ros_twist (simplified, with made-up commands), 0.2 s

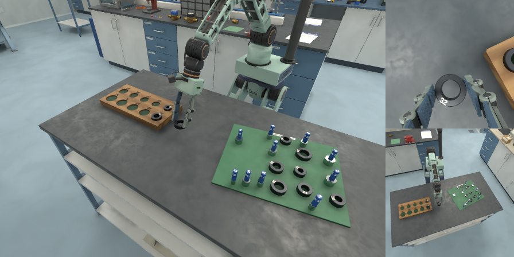R 693 9 81, 35 -2 -94, -5 -100 0, 52. Base. Camera 1169 498 617, -57 -50 -65, -66 75 -1

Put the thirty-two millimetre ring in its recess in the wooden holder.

twist: {linear: {x: 0.034, y: -0.234, z: 0.015}, angular: {x: 0.01, y: -0.01, z: -0.15}}
gripper: {position: 0.044}
cmd_vel: {linear: {x: 0.000, y: 0.000}, angular: {z: 0.00}}
